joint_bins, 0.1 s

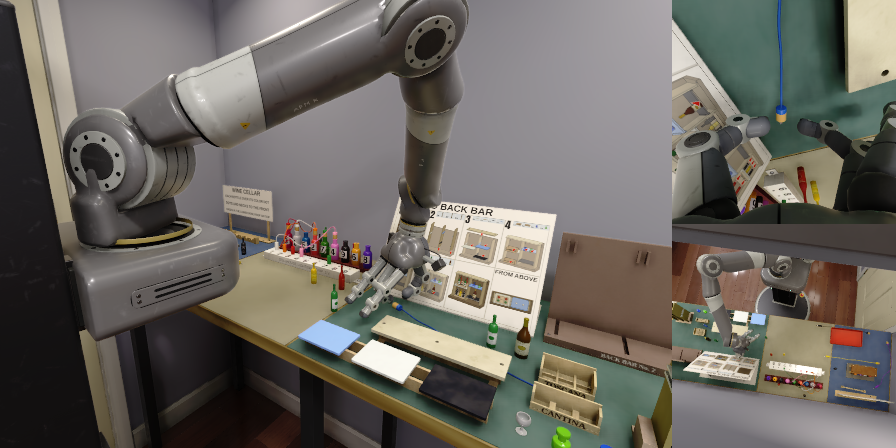R joints 56 61 51 105 -68 53 -155, 569 -111 893, 0 15 -99, -96 28 4, 33, tips 0 -29 158, 30 125 157, 0 27 160, -30 123 159. Torso joints 860. Base. Camera -106 -501 1275, 73 64 -25, 66 -75 1

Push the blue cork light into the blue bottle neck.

128 128 128 128 128 128 128 56 128 128 128 128 128 128 128 128 128 128 128 128 128 128 128 128
